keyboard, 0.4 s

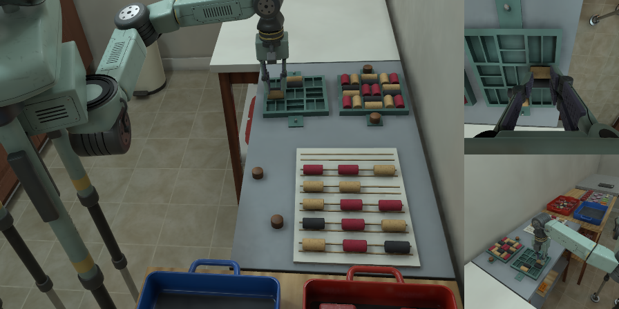R 40 736 1105, 1 100 0, -100 1 8, 29. Base. Camera 795, -7 66 74, 99 11 0

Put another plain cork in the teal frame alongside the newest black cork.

> a1 f11
